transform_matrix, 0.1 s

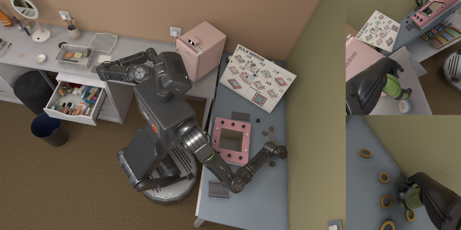R 531 -434 19, 3 0 -100, 94 -34 3, 22, tips 15 28 125, 24 66 126, 6 65 125, -10 40 66, -22 39 59. L 254 339 137, -1 0 -100, -78 63 0, 37, tips 15 -12 124, 15 -82 125, 6 -44 74, -9 -41 66, -21 -39 60. Base. Camera -281 -530 1441, 27 41 -87, 84 -55 0
right matrix: 0.343 0.939 0.026 0.531 0.939 -0.343 -0.003 -0.434 0.006 0.026 -1.000 0.019; gripper: 0.022; thumb: 0.015 0.028 0.125; index: 0.024 0.066 0.126; middle: 0.006 0.065 0.125; ring: -0.010 0.040 0.066; little: -0.022 0.039 0.059
left matrix: -0.630 -0.776 -0.006 0.254 -0.776 0.630 -0.002 0.339 0.005 0.003 -1.000 0.137; gripper: 0.037; thumb: 0.015 -0.012 0.124; index: 0.015 -0.082 0.125; middle: 0.006 -0.044 0.074; ring: -0.009 -0.041 0.066; little: -0.021 -0.039 0.060
base: 0.000 0.000 0.000

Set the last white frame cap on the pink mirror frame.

right matrix: 0.344 0.938 0.028 0.531 0.939 -0.344 -0.004 -0.434 0.006 0.028 -1.000 0.014; thumb: 0.015 0.029 0.125; middle: 0.006 0.066 0.126; ring: -0.010 0.040 0.065; little: -0.021 0.040 0.060
left matrix: -0.630 -0.776 -0.006 0.254 -0.777 0.630 -0.002 0.339 0.006 0.003 -1.000 0.137; ring: -0.010 -0.041 0.066; little: -0.021 -0.039 0.059
